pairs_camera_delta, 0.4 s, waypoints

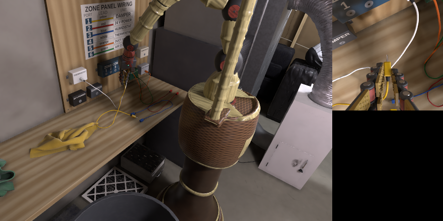R -262 -186 1392, -27 60 75, 86 -20 47, 13. Base. Camera 1738, 12 -81 -58

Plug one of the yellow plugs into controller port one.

position x=-45 y=-24 z=+9 rotation rx=+2.3 ry=-13.4 rz=-9.4 grip=-13
